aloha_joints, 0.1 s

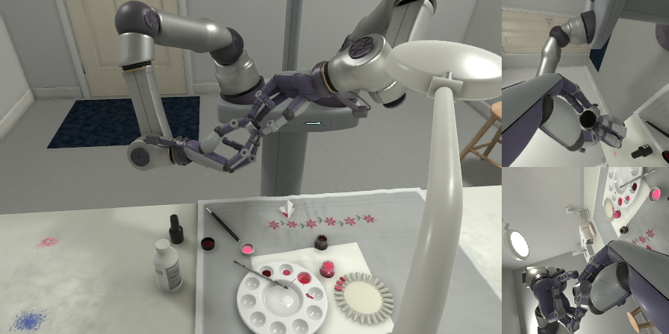R joints 20 53 108 -106 -84 160, 517 -113 971, -26 75 61, 55 63 -54, 22, tips 15 29 137, 24 66 138, 5 69 139, -11 28 71. L joints -12 48 78 -142 -76 -1, 507 -90 987, 25 -71 -65, 95 31 3, 45, tips 17 -21 137, 25 -82 138, 6 -83 138, -11 -31 88. Camera 1174 -88 1372, -80 -3 -60, -4 100 1
[-0.213, 0.842, 1.368, -2.484, -1.318, -0.009, 0.42, 0.017, -0.021, 0.137, 0.025, -0.082, 0.138, 0.006, -0.083, 0.138, -0.011, -0.031, 0.088, 0.356, 0.918, 1.889, -1.849, -1.469, 2.796, 0.21, 0.015, 0.029, 0.137, 0.024, 0.066, 0.138, 0.005, 0.069, 0.139, -0.011, 0.028, 0.071]

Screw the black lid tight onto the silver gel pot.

[-0.197, 0.829, 1.431, -2.401, -1.287, 0.032, 0.41, 0.017, -0.022, 0.137, 0.026, -0.082, 0.138, 0.005, -0.081, 0.138, -0.011, -0.031, 0.088, 0.357, 0.918, 1.889, -1.848, -1.469, 2.796, 0.06, 0.018, 0.051, 0.131, 0.023, 0.054, 0.134, 0.005, 0.056, 0.133, -0.011, 0.028, 0.071]
